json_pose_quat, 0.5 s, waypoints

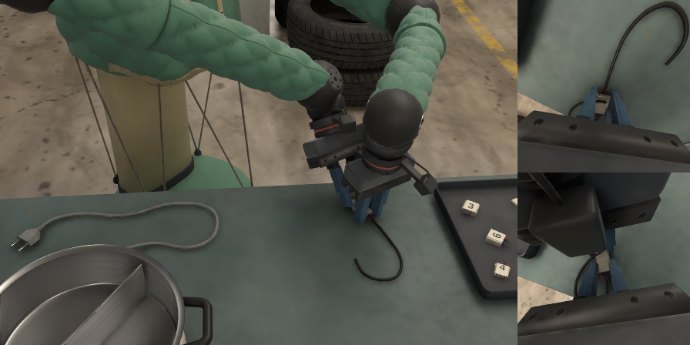R 769 -237 17, 60 -20 -78, -31 -95 0, 22. L 807 -250 14, -7 2 -100, -34 -94 1, 24. Camera 1125 -909 700, -50 58 -64, 76 65 0
{"right": {"position": [0.769, -0.237, 0.017], "rotation": [0.055, 0.930, -0.148, 0.331], "gripper": 0.022}, "left": {"position": [0.807, -0.250, 0.014], "rotation": [0.004, -0.984, 0.175, 0.039], "gripper": 0.024}}

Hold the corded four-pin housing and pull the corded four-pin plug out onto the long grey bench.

{"right": {"position": [0.765, -0.236, 0.017], "rotation": [0.052, 0.930, -0.155, 0.328], "gripper": 0.000}, "left": {"position": [0.808, -0.251, 0.014], "rotation": [0.008, -0.986, 0.165, 0.034], "gripper": 0.000}}
